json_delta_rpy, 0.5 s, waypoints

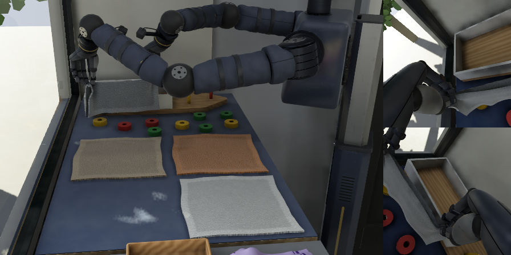R 561 153 1093, 1 2 -100, 87 -50 0, 0, tips 11 36 124, 21 49 125, 2 51 126, -13 47 121, -28 49 109. L 713 273 1093, -1 -1 -100, -79 62 0, 0, tips 18 -40 125, 22 -55 127, 4 -51 125, -12 -47 122, -28 -49 109. Base. Camera -88 1469 1544, 32 -86 -40, -93 -36 1

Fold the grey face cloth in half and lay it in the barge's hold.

{"right": {"position": {"x": -0.2, "y": -0.2, "z": 0.1}, "rotation": {"roll": 0.0, "pitch": 0.0, "yaw": 0.1}, "thumb": {"thumb_x": 7.4, "thumb_y": 32.0, "thumb_z": -14.1}, "index": {"index_x": -1.8, "index_y": -17.3, "index_z": -8.4}, "middle": {"middle_x": 1.8, "middle_y": -10.2, "middle_z": -5.3}, "ring": {"ring_x": 0.0, "ring_y": -0.2, "ring_z": -0.1}, "little": {"little_x": -0.2, "little_y": 0.0, "little_z": -0.2}}, "left": {"position": {"x": 0.2, "y": -0.3, "z": 0.1}, "thumb": {"thumb_x": 1.0, "thumb_y": -31.0, "thumb_z": -15.4}, "index": {"index_x": -2.3, "index_y": 20.2, "index_z": -8.6}, "middle": {"middle_x": 0.9, "middle_y": 7.9, "middle_z": -4.7}, "ring": {"ring_x": 0.0, "ring_y": 0.1, "ring_z": 0.0}, "little": {"little_x": 0.4, "little_y": 0.0, "little_z": -0.2}}, "base": {"forward": 3.3, "left": 0.0, "turn_left": -2.1}}
